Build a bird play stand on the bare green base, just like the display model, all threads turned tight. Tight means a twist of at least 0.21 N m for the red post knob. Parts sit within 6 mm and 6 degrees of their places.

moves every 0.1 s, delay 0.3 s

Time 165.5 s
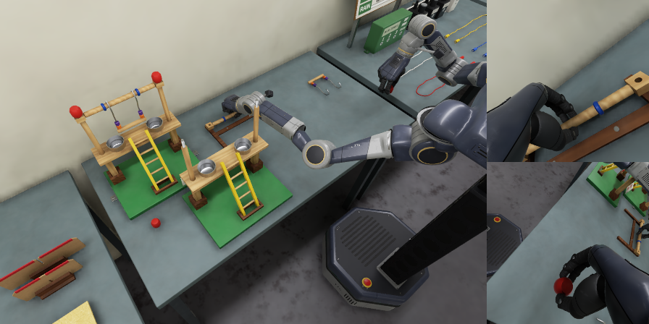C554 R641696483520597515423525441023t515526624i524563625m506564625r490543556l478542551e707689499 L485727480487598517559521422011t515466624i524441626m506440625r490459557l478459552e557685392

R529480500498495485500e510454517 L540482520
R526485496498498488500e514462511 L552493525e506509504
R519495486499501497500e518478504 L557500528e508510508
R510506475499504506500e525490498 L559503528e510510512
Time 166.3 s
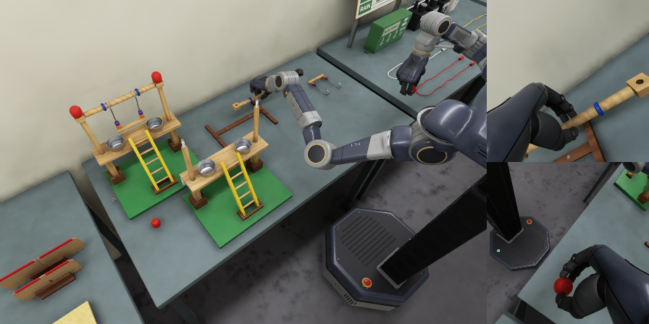C554 R657690473533593516432536436023t515526624i524563625m506564625r490543556l478542551e720665507 L517714496487598517559521422011t515466625i524441626m506440625r490458556l478459551e559688393

R499503494 L558498525500501500500
L558496524e513497526
L559494523e514494529
L559492523e517493531
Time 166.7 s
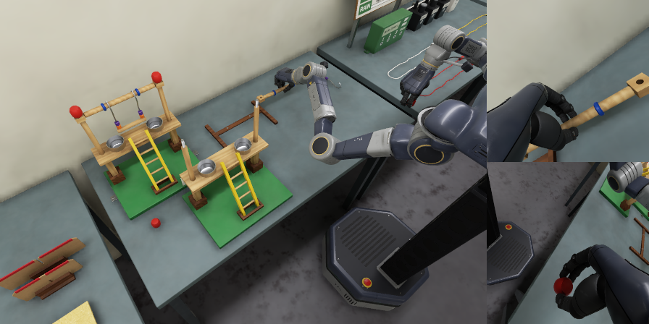C554 R656696464520597514423524442023t515526624i524563625m506564625r490543556l478542551e727671503 L542715508487598517559521422011t515466625i524441626m506440625r490458556l478459551e565691401

R501499499 L560492522t503486496i498508497r499499500e520492532
L559493521e523490532
L558494521e526489532
L551499518e525491527
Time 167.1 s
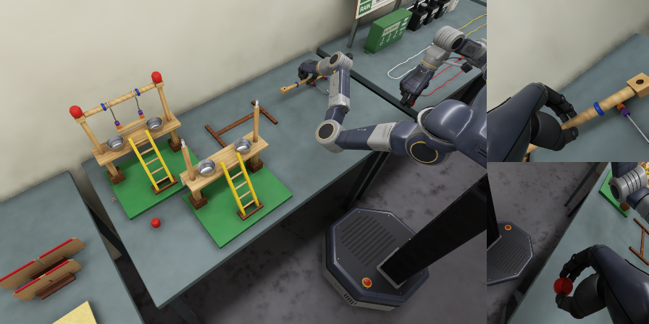C554 R655696464520597514423524441023t515526624i524563625m506564625r490543556l478542551e727672503 L568712519487598517559521422011t515466625i524441626m506440625r490458556l478459551e571689413

L539506513e521495519
L523514507
L509519502
L501517499
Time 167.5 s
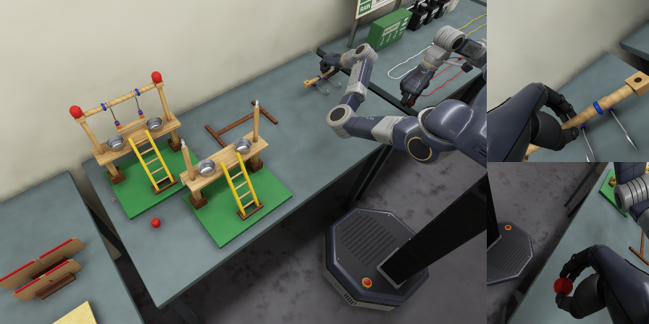C554 R656696464519597514423524441023t515526624i524563625m506564625r490543556l478542551e727672503 L593712529487598516559521422011t515467625i523441626m506440625r489457556l478459551e584685428

hold
hold
hold
L500499498
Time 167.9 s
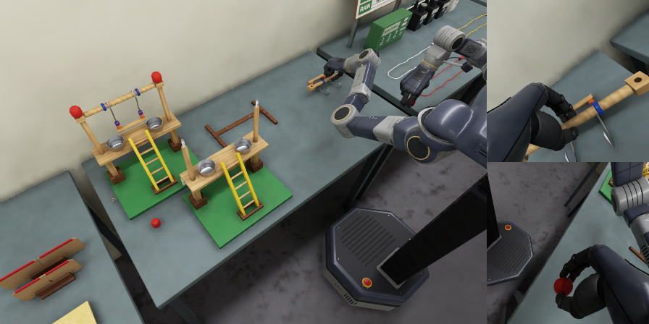C554 R656696464520597514423524441023t515526624i524563625m506564625r490543556l478542551e727672503 L595719529487598516559521422011t515467625i523441626m506440625r489457556l478459551e586687428

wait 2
R498500498 L498499498
hold
R499500498 L499500498
hold
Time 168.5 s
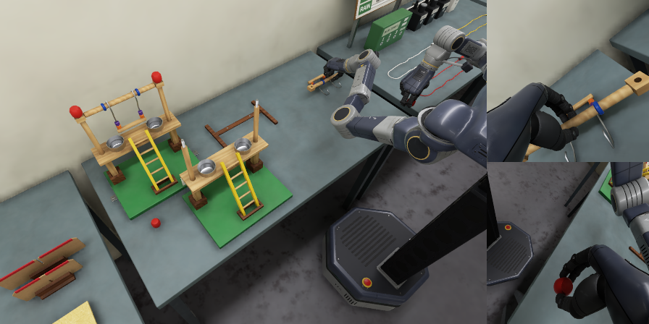C554 R656696464520597514423524441023t515526624i524563625m506564625r490543556l478542551e727672503 L595719529487598517559521422011t515467625i523441626m506440625r489457556l478459551e586687428

hold
L501508497501499499500
L501517496503498498500
L501521496
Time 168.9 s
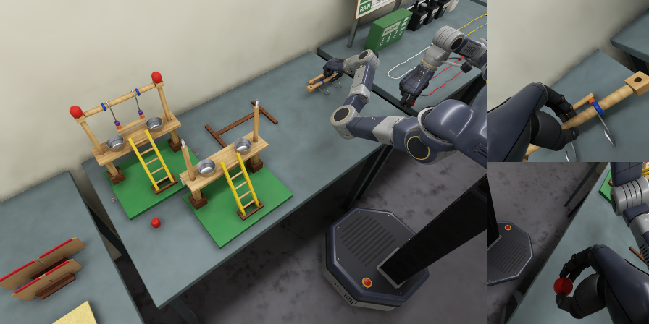C554 R655696464520597514423524441023t515526624i524563625m506564625r490543556l478542551e727672503 L595719529487598516559521422011t515467625i523441626m506440625r489457556l478459551e586687428

L502518496t501485495m500505498
L504513494
L504508493
L505504491
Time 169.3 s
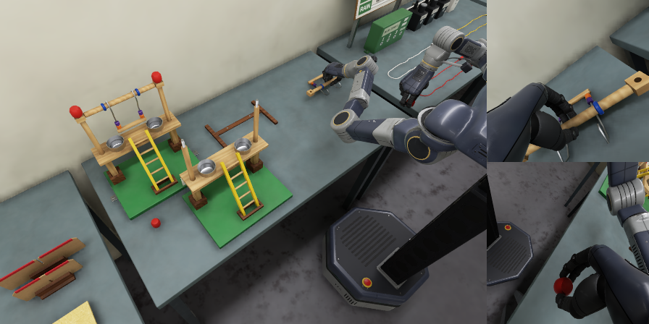C554 R655696464520597514423524441023t515526624i524563625m506564625r490543556l478542551e727672503 L595725529489598519560522423011t515467625i523441626m506440625r489457556l478459551e586691425

L506500490
L506497490
L505494491e498499499
L502487496e497494503
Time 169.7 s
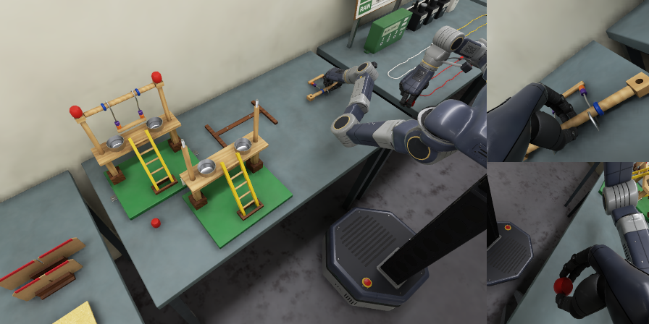C554 R655696464520597514423524441023t515526624i524563625m506564625r490543556l478542551e727672503 L598730526489598519560522423011t514466625i523441626m506440625r489457556l478459551e587694423

L499481501e497491506
L497478504
L496478505
L494478506
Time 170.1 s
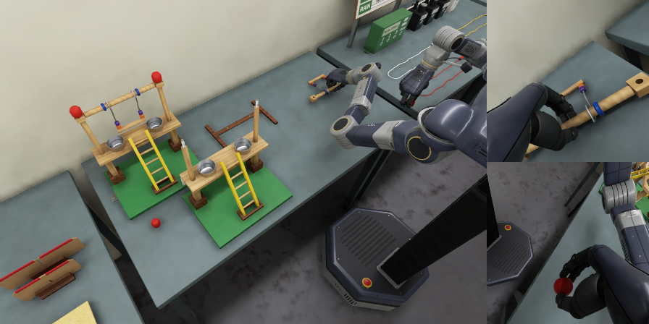C554 R655696464520597514423524442023t515526624i524563625m506564625r490543556l478542551e727672503 L599726523488598519560522423011t514466625i523441626m506440625r489457556l478459551e586693423

L493479507
L492481508
L491482510
L490484511
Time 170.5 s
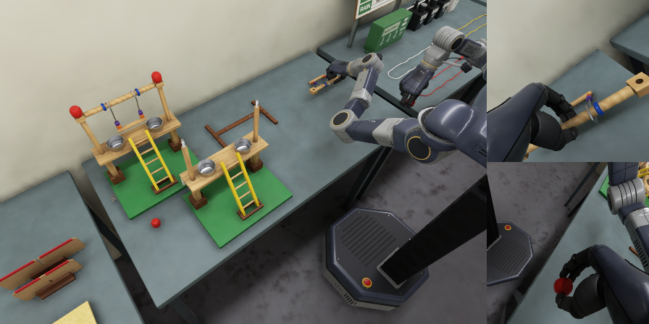C554 R655696464520597514423524441023t515526624i524563625m506564625r490543556l478542551e727672503 L597718526489598519560522423011t514466625i523441626m506440625r489457556l478459551e585689426

L489485512
L489486513
L488488514
L488491515t503486496
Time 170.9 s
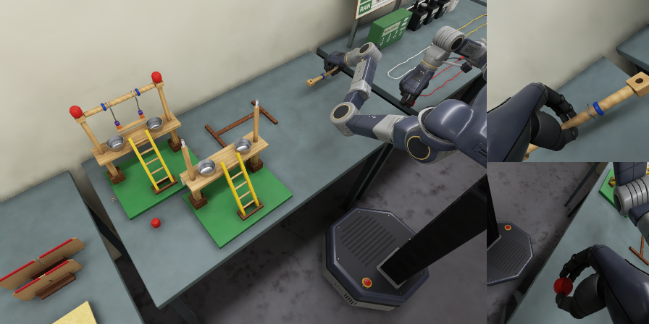C554 R655696464520597514423524441023t515526624i524563625m506564625r490543556l478542551e727672503 L594710531489598518560522423011t514466625i523441626m506440625r489457556l478459551e585684429

L487492515
L488490513
L491487510
L495484505
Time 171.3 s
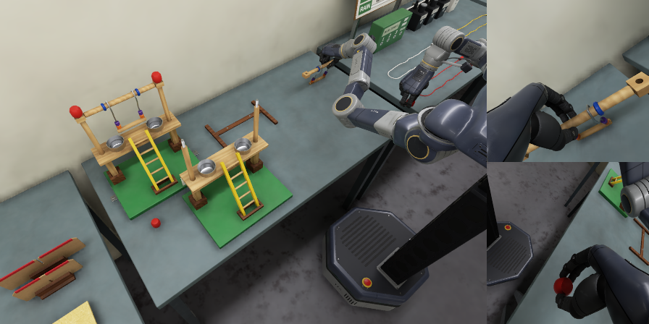C554 R655696464520597514423524441023t515526624i524563625m506564625r490543556l478542551e727672503 L588705539489598518560521423011t515466625i523441626m506440625r489457556l478459551e587677435

L498483500e499489505
L500489498e498492502
hold
Rt503512497i498494498m500494498
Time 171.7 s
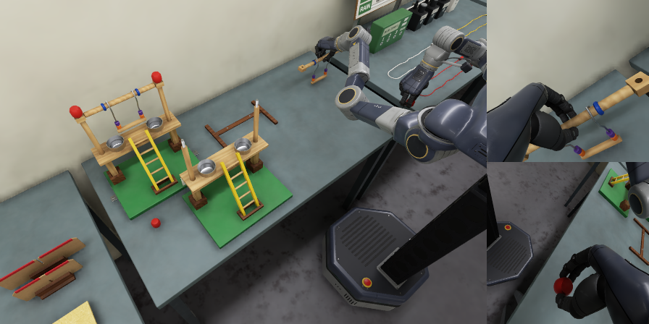C554 R655696464520597514423524441023t515526624i524563625m506564625r490543556l478542551e727672503 L585701543489598519560522423011t515466625i523441626m506440625r489457556l478459551e588673437

hold
hold
hold
Rt500512498 L499489497
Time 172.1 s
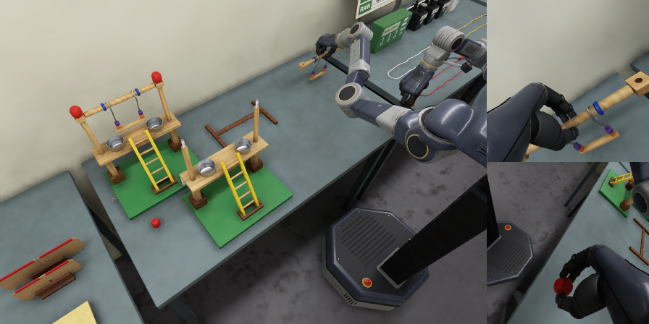C554 R655696464520597514423524441023t515526624i524564625m506564625r490543556l478542551e727671503 L585698543489598519560522423011t515466625i523441626m506440625r489457556l478459551e587671437

L497480494
L488478484
L478482473
L471486465
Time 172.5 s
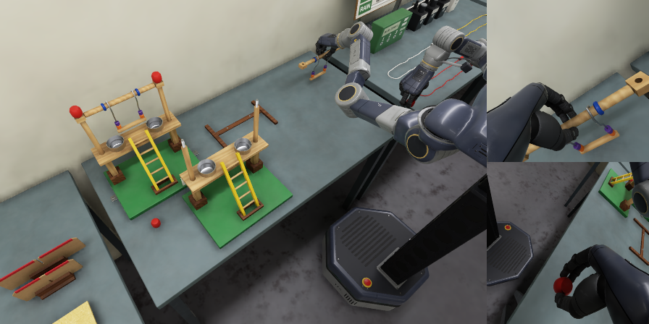C554 R655696464520597514423524441023t516526624i524564625m506564625r490543556l478542551e727671503 L584695542489598519560522423011t515466625i523441626m506440625r489457556l478459551e587670437

L469488462e471511475
L468489461e472510473
L468491460e475510472
L468491460e478510471
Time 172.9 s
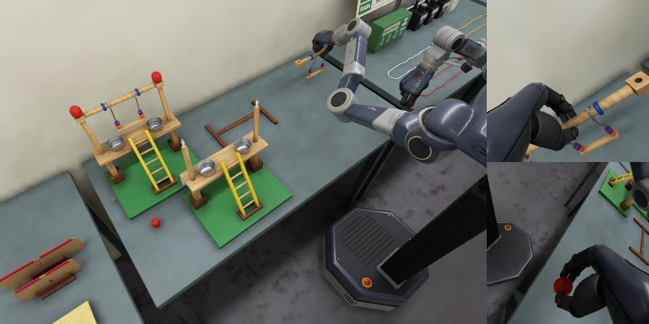C554 R655696464519597514423524441023t516526625i524564625m506564625r490543556l478542551e727671503 L576689533489597519560522423011t515466625i523441626m506440625r489457556l478459551e578673431

L468490461e480508471
Rt500512497 L468489461e482506472
L469489460e484505472
L469488460e486505472
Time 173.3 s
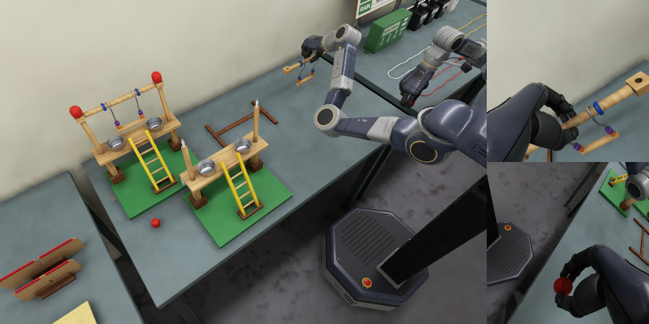C554 R655696464520597514423524441023t516526625i524564625m507564625r490543556l478542551e727672503 L562685516489597519560522423011t515466625i523441626m506440625r489457556l478459551e567678418

L470487461500499500500e487503473
L470487461
L471486461
L471485461
